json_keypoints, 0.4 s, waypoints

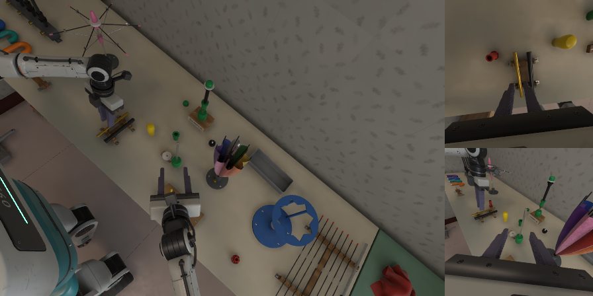R 445 -54 182, 47 69 -55, 83 -56 0, 60. L 389 283 64, -17 -3 -98, 19 -98 0, 25. Base. Camera 302 -236 935, 39 19 -90, 75 -63 19
{"right": {"points": [388.7, -136.8, 248.4, 412.3, -31.7, 182.1, 478.0, -76.6, 182.1]}, "left": {"points": [409.8, 287.3, 182.3, 393.2, 261.2, 64.2, 384.9, 305.7, 64.1]}, "base": [0.0, 0.0, 0.000]}

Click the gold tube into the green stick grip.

{"right": {"points": [388.7, -136.7, 248.4, 412.3, -31.7, 182.1, 478.0, -76.6, 182.1]}, "left": {"points": [409.0, 285.1, 145.4, 392.4, 259.0, 27.3, 384.1, 303.5, 27.3]}}
